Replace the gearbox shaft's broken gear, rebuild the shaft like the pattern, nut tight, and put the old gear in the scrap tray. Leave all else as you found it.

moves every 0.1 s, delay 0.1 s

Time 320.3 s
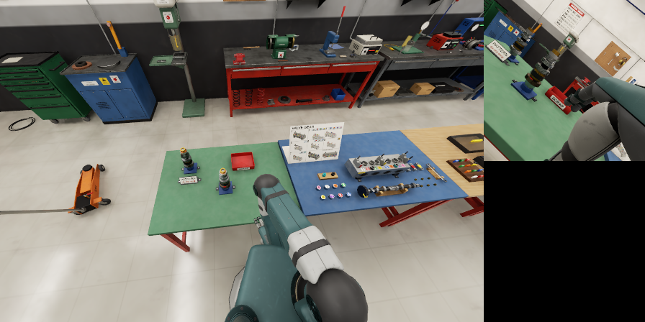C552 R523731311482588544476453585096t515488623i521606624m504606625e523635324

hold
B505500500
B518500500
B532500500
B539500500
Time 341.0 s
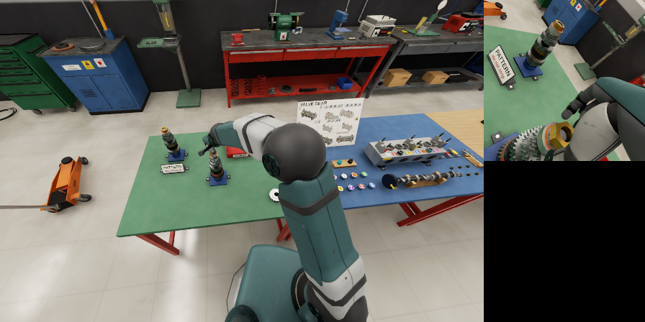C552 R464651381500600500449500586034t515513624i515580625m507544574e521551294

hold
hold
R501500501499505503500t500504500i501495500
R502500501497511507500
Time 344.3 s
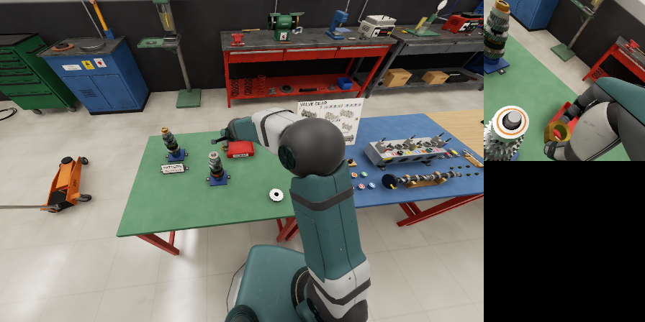C552 R483652390487599497478500598016t515524624i515566625m507544563e528552298

R537535516500507500500
R536536516500507500500
R534538515500506500500
R533539514500506500500
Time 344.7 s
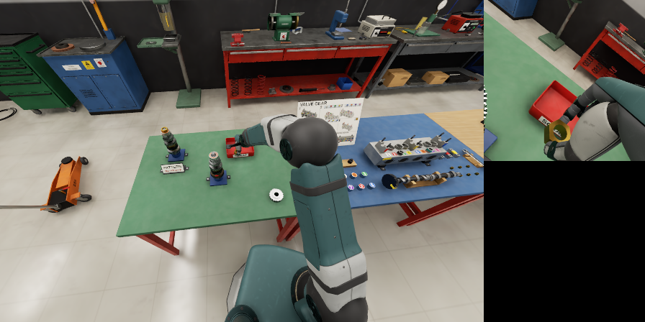C552 R498668396486599498489500599016t515524624i515566625m507544563e532559307

R530541513500505500500
R527544511501505500500
R522546509501504500500
R517546507500503500500
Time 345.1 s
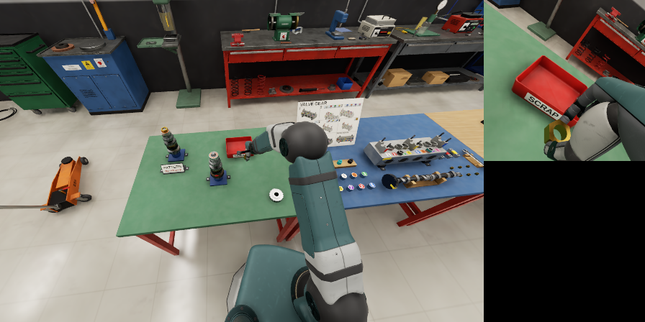C552 R509684401486599499496500600016t515524624i515566625m507544563e534568314

R510541504
R506534501
R503524500
R501516500t501510498i502491498m500501500
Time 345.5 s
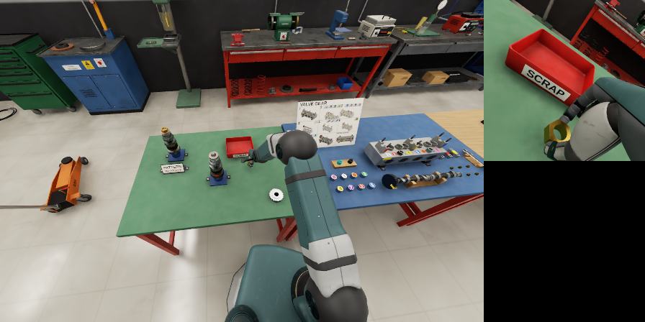C552 R514703403487599499499501600016t515524624i515566625m507544563e535582322

R500508500t500503499i500497499m500501500
Rt500499500i500501500m500499500
Rt500497500i500503500m500499500
Rt500495500i500505500
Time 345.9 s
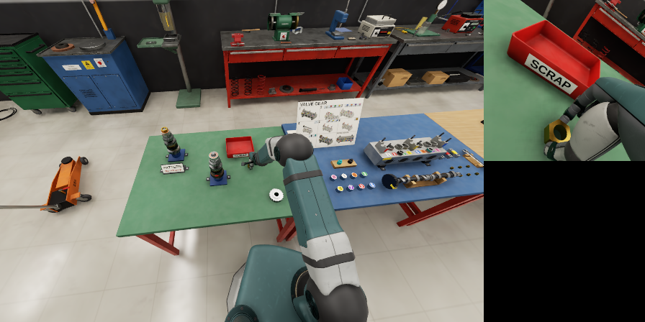C552 R514706403487599500499500600018t515523624i515568625m507544563e535584323

Rt500493500i500509500m500499505
R500499500500500500500t500496500i500506500m500499507
Rt500499500m499500509
hold
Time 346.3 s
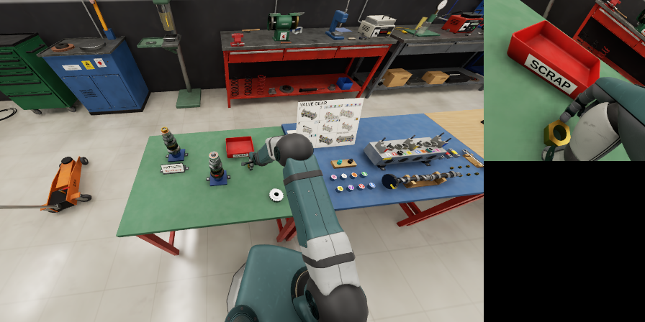C552 R514706403487599500499500600027t515517624i515575625m507543568e535583323

Rm500501504
hold
hold
R502492500t500497500i500503500m500500501
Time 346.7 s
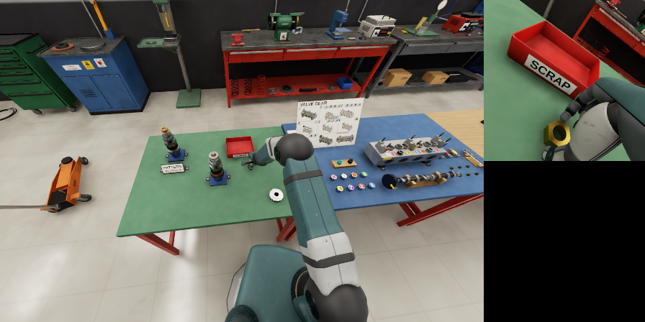C552 R514706403487599500499500600027t515518624i515575625m507544574e535583323

R503483500
R503480500500501500500i500503500
R502483500
R501491500
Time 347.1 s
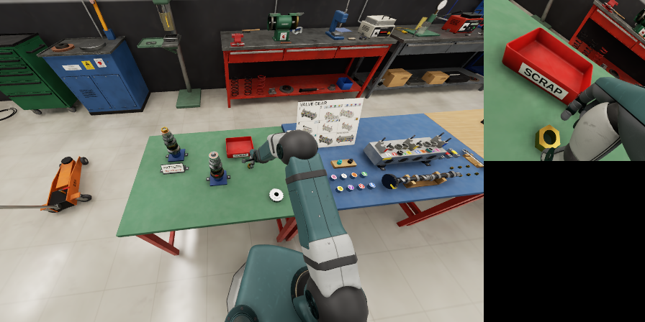C552 R515700403487599500500500600031t515515624i515578625m506544574e535579321

hold
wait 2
Rt500497501i500504501m500500504
Rt500489501i502513501m499505522
Rt500480500i504521500m498527543
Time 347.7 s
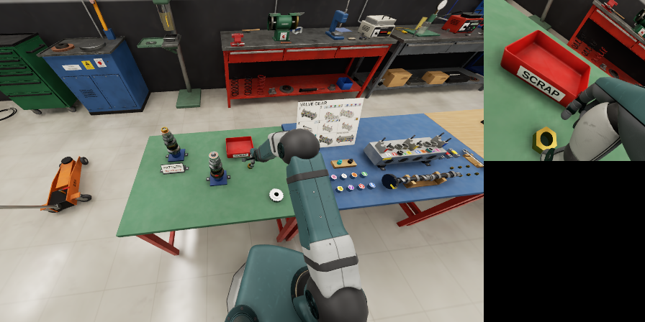C552 R515698403487599500500500600034t515513625i515581626m506543577e536578321

Rt500477499i506519499m497552545
Rt500482498i504514498m497555528
Rm501536508
Ri501503499m501518500
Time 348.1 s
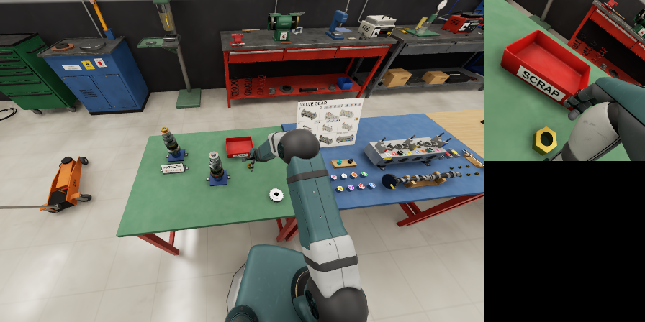C552 R515698403487599500500500600095t515490624i521603625m503595626e536578321

hold
hold
R494493496500500501500t500508502i500496501m500495500
R486485493500500502500t500516502i500488501m500488500
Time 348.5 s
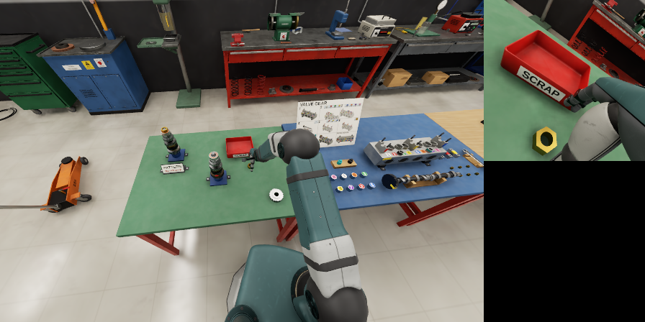C552 R514697402486599500500500600096t515489623i521603625m504605625e535577320

R478477489500500503500m500488500
R472472486500500504500t500504500i500493499m500490500
R467468485500499504500t500502499i500500499m500495500
R466468484500499504500t500499500i500502500m500500499
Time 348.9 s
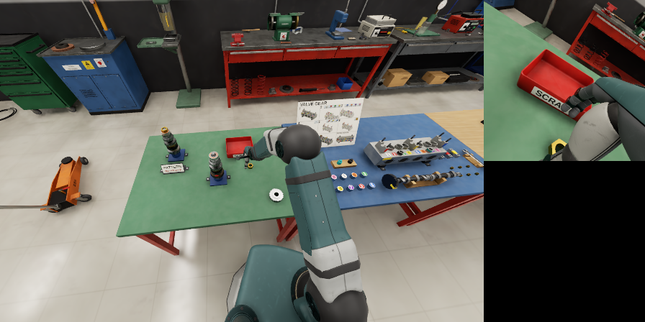C552 R504688398481598500499500600076t515501625i521592626m504592625e532570315

R466467484500499505500t500509500i500496500m500498500
R466468484499499505500t500502500i500497500m500499500
R465468483499499505500t500510500i500495500m500496500
R465467483500499505500t500497500i500501500m500500501
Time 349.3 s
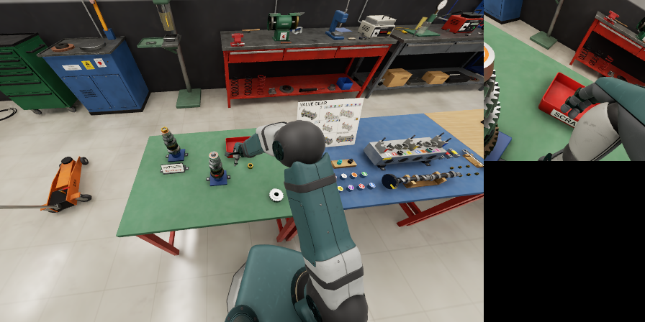C552 R490673391475597500498500600069t515506625i521589626m504590625e528560307

R466468484500498505500m500501500
R467470484499498504500m500501500
R468480486499498504500
R471493489500498503500t500503500i500497500m500497500
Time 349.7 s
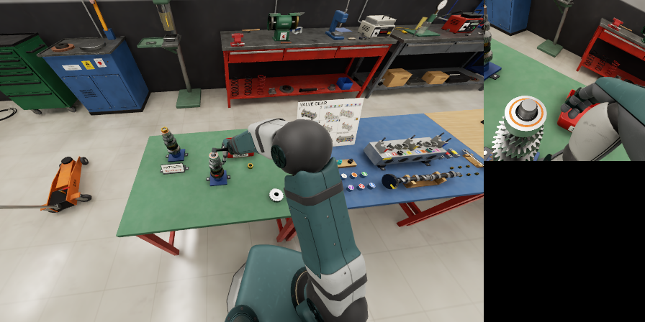C552 R475660385468595499495500600072t515504625i521590626m504590625e525553298

R478507493500498502500m500497500
R485516496t500499500i500501500m500499500
R490517498500499501500t500507500i500496500m500497500
R493514498t500501500i500498500m500499500
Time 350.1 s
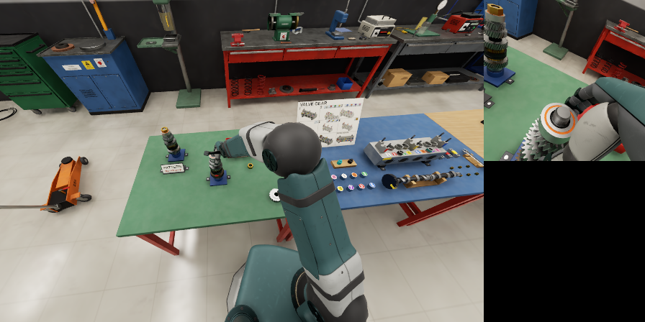C552 R467664382466594498493500600068t515505625i521589626m504588625e521555298

R497508499t500510500i500494500m500496500
Rt500498500i500501500m499500500
Ri500501500m500501500
Ri500496500m500495500
Ri500497500m500495500
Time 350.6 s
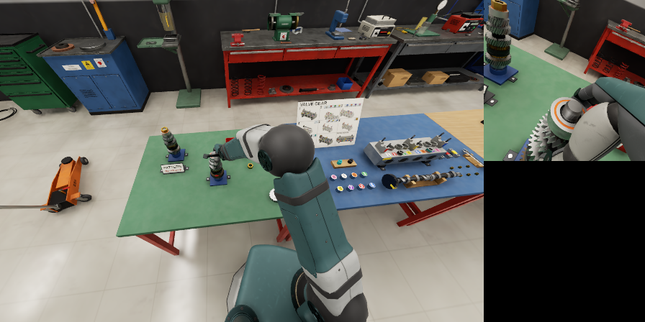C552 R466666382466594498492500600063t515508625i521586626m504586625e520557299

Rt500498500i500497500m500495500
Ri500496500m500495500
Rt500498500m500495500
Rt500498500i500496500m500495500
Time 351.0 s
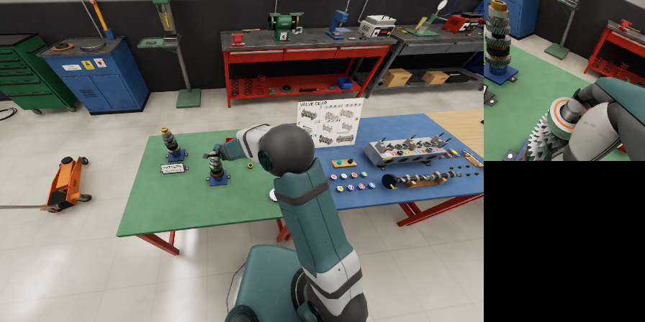C552 R466666382466594498493500600059t515505625i521580626m504579626e520557299

Rt500501500i500499500m500499500
Rt501512500i500493499m500496499
Rt501525498i500485498m500493498
Rt502532495i499480496m500489497
Ri499480496
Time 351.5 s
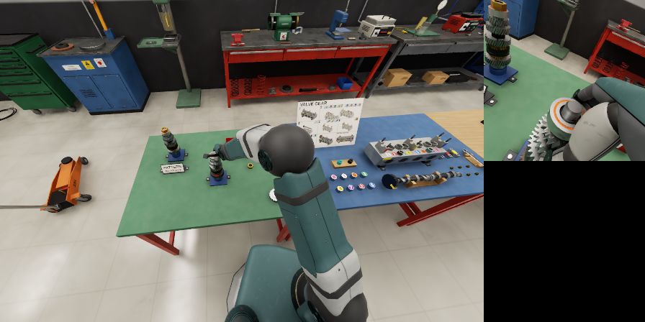C552 R466666382466594498492500600052t516511625i521578626m504578625e520557299

Rt502532493i499476495m501485497
Ri499476494
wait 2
R500494499
R500488499
R500480499
R500471499
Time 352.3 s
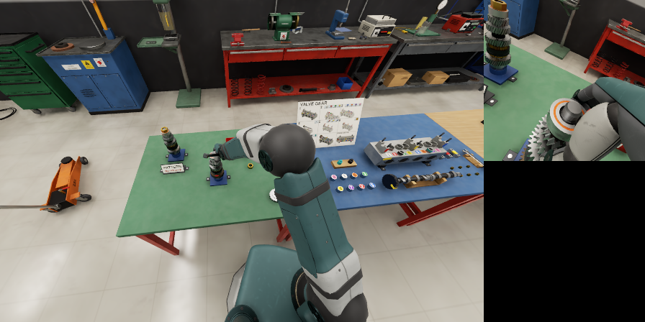C552 R466666381466594497492501600052t515511625i521577625m504577626e520556298

R501459499
R501455498
R500454496
R500459492500499500500
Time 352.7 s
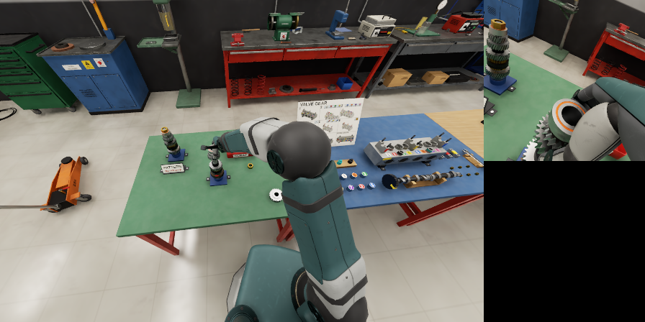C552 R466652382466594497493500600051t515510625i521577625m504577626e523550293

R500473482500498500500
R499490471500497500500
R499506461500496500500
R498517455500495500500
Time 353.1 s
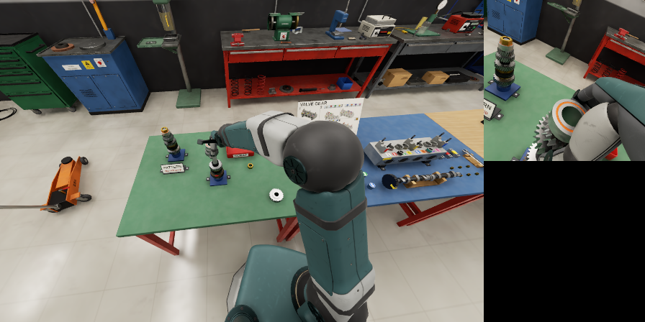C552 R466641372466594497489500599051t515510625i521577625m504576626e527542282

R498526457500495500500
R498533463499496500500
R499540470499496500500
R499544477
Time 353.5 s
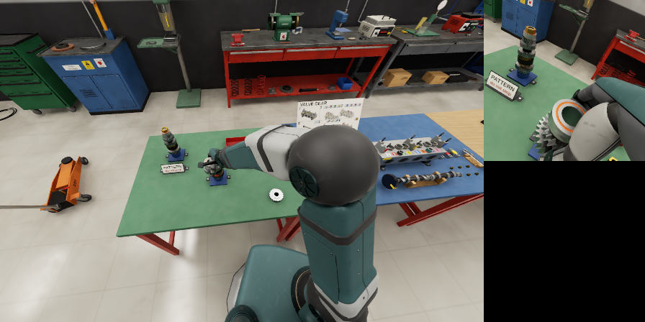C552 R465652357466594495483499599051t515510625i521577625m504576626e526541280

R499547484500498500500
R499548488500498500500t502534493i500479495
R500549491
R500549492499499500500
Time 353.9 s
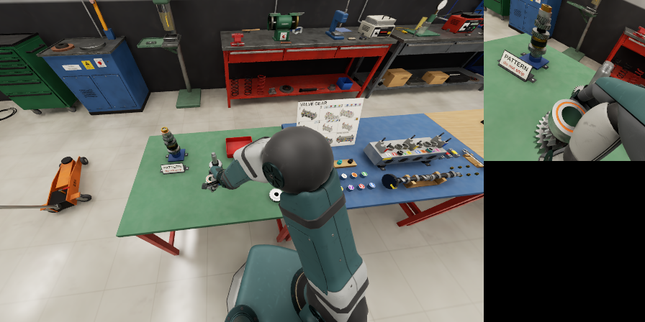C552 R464675349466594493479499598051t515510625i521577625m504576626e516552291

R500548493
R501547494500499500500
R501540497
R501531498
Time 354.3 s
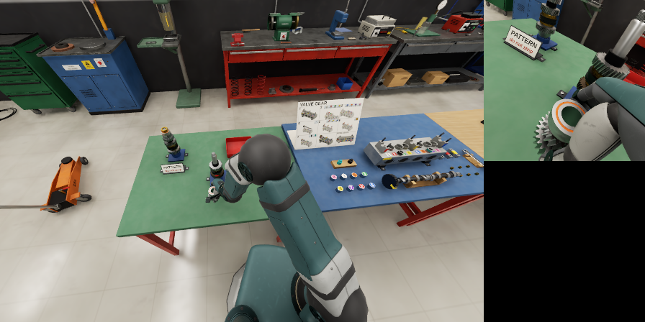C552 R464694346467594493478500598051t515510625i522576625m504576626e509563299

R501520499
R501515499t502526496i499484497m500490497
R500507500t500509499i499494499m500497499
Rt500499500i500501500m500501500
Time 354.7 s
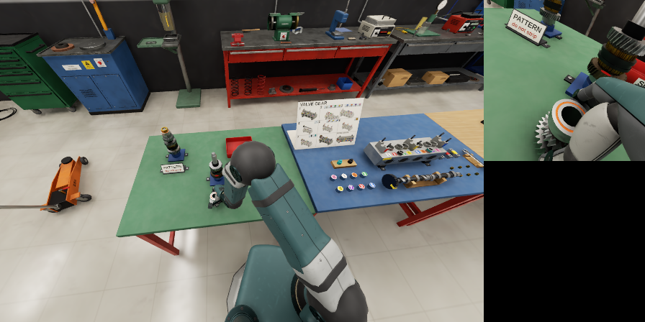C552 R464706346466594493478500598052t515509625i522576625m504576625e505573304

Rt500498500i500504500m500504501
Rt500496500i500506500m500506501
Rt500495500i500510500m500513500
R500501500t501497500i500507500m500513500
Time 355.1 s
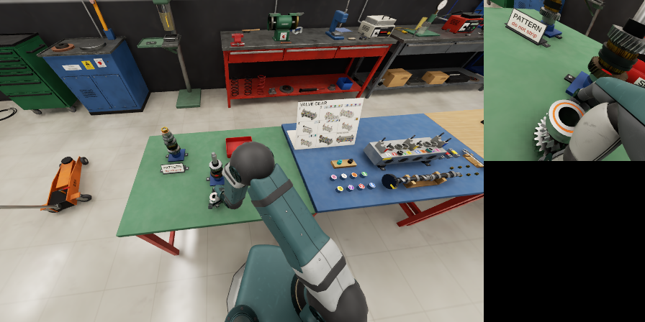C552 R464706346466594493478500598060t515505625i522581625m504579626e505573304

Rt501501500m500512499
Rt500503500i499501500
Rt500503500
Rt500502500
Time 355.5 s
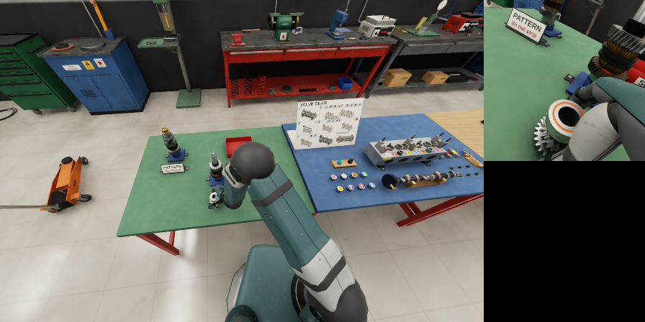C552 R464706346467594493478500598069t515504625i522586625m504591625e505573304

Rm500500501
hold
R501498500t500498500i500503500m499502501
R503490500500501500500t500497500
R507479501i500503500m499500500
R512466503500502500500t500499500m500498500
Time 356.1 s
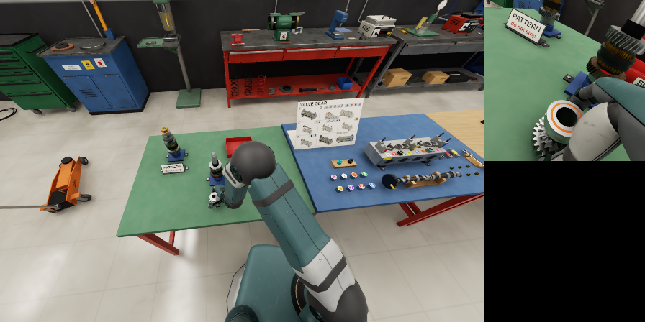C552 R466703346466594493479500598072t515504625i521589625m504593626e508569303

R516457505500504500500t500496500i500505500m501501500
R518455511499506501500
R519457519499507501500
R519462528499509502500
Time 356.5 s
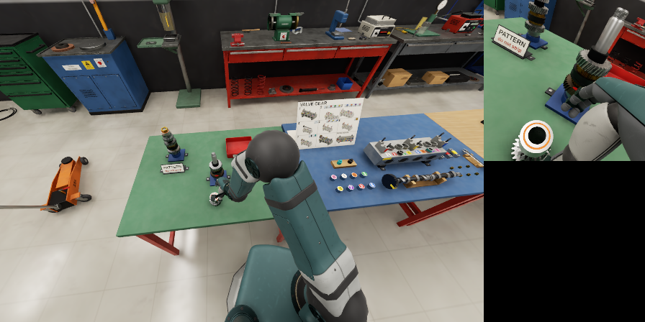C552 R472685350465594495486500599079t515500625i521594625m504594626e518554296

R519467535500510503500
R519469538500510503500
R517471539500510503500
R506477538500507503500
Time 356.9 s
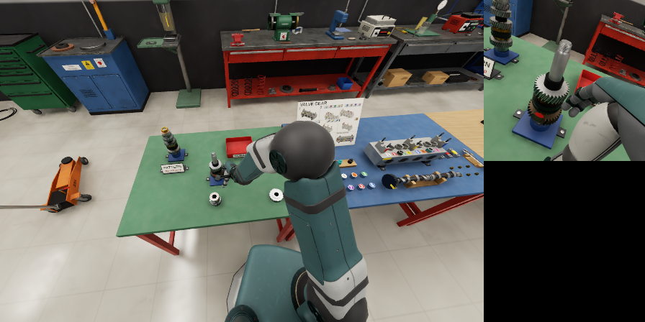C552 R479672363462592500499500600080t515499625i521594625m504594626e524550293

R492484536500504503500
R477498531500501503500
R468510524501499503500t500503500i500496500m500497500
R472518514501498502500t500508501i500495501
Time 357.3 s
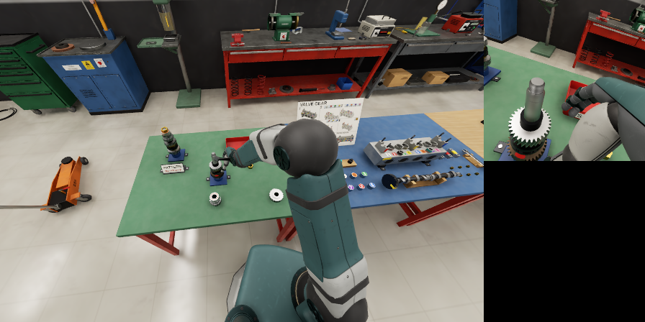C552 R476665378458591502506501600080t515499625i521594625m504594626e525552297

R481522506500498501500t500503500i500497500
R489520501500498500500t500510500i500494500m500497499
R493515500t500497500i500502500m499500500
R496507499t500497500i500502500
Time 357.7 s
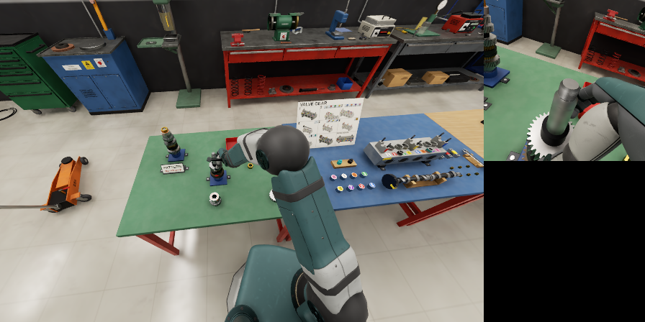C552 R466675382457590501503501600068t515506625i521588626m504590625e518561303

Rt500496499m500501500
R500500500
Rt500503500i500497500m500495500
Rt500506500m500495500
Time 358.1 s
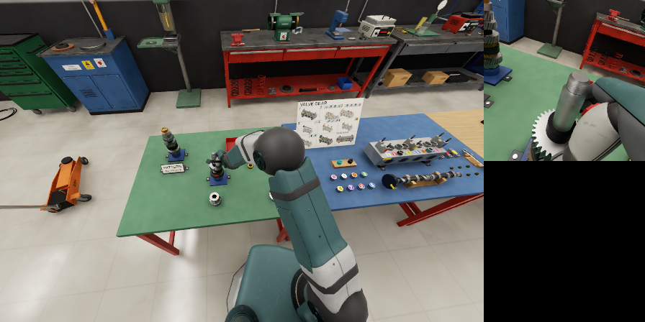C552 R466676382456590501503500600074t515502624i521591626m504591625e518562303

Rt500506500i500497500m500495500
Rt500505500i500497500m500495500
Rt500499500i500497500m500495500
Ri500497500m500495500
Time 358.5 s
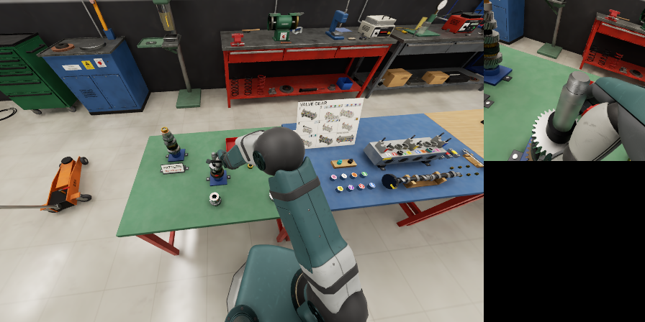C552 R466676382456590501503500600065t515507624i521588626m504585625e518562304

Ri500496500m500501500
Rm500501500
Rt500501500i500501500m500499500
Rt500514500i500494500m500494500
Rt501526497i500485498m500490498
Rt502535494i499478497m500488497
Rm501488497
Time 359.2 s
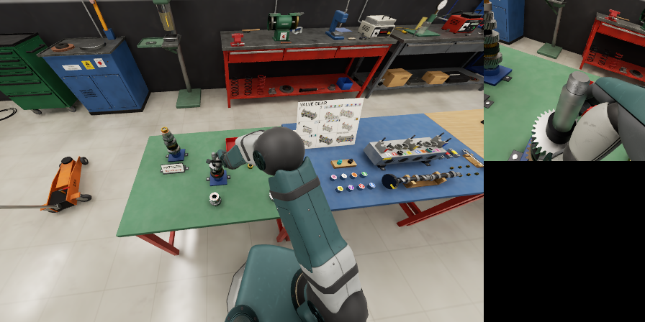C552 R466676382456590501503500600060t516509624i521583625m504583625e518562303

Rt502535493i499478496m501486497
Ri499478497
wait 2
R501490500
R501479500
R500465500
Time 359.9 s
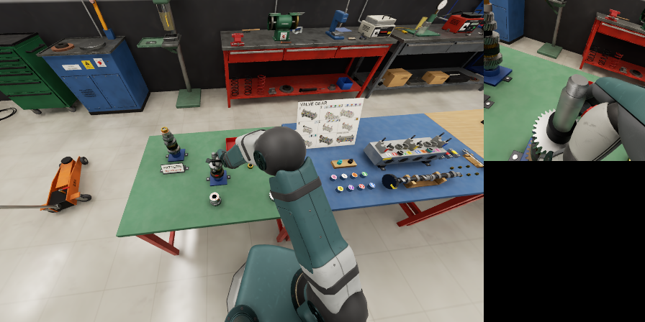C552 R466672382457590501503501600059t515509624i521583626m504583625e519559301

R500456499
R501448499
R501446500
R502449499
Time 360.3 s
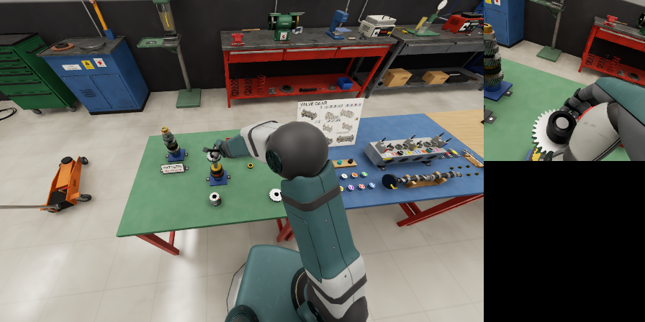C552 R466652382456590501503500600059t515509624i521583626m504583625e524550293

R504456496
R510472489
R518488481500501500500
R526504474500502501500
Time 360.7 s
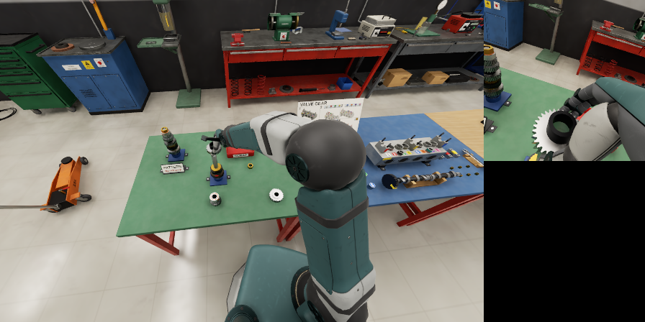C552 R469640379457590501503500600059t515509624i521583626m504583625e528544286

R530516470500503501500
R529526471500502500500
R526533474500502499500
R521541479
